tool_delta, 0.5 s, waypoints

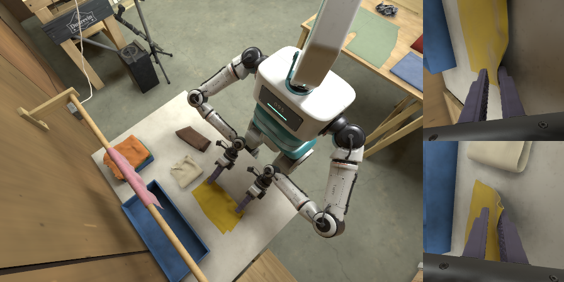R -45 1120 287, -56 62 -56, 44 79 43, 16. L 94 1120 144, -56 62 -56, 44 79 43, 16. Base. Camera 1152, -3 91 42, 100 4 0

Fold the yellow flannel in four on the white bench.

R500529454500500500500 L500529454 B500500500
